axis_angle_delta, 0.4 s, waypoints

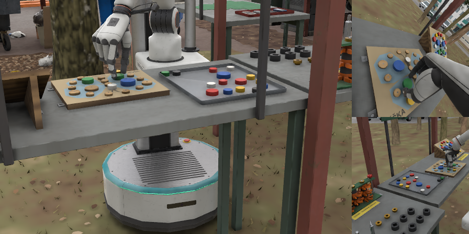R 556 -289 48, 0 1 -100, 77 -64 0, 24, tips 21 35 176, 21 97 178, 9 63 89, -14 60 80, -31 59 72. Camera 2175 -516 483, -90 24 -35, 26 97 -1

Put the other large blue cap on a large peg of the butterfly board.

position: 0.7 5.5 2.5; rotation: 0.47 0.88 0.05 0.1; gripper: 3.5; thumb: 0.0 -0.8 0.1; index: 0.0 0.9 0.0; middle: 0.0 -0.1 1.3; ring: 0.0 -0.3 0.9; little: 0.1 -0.4 0.9
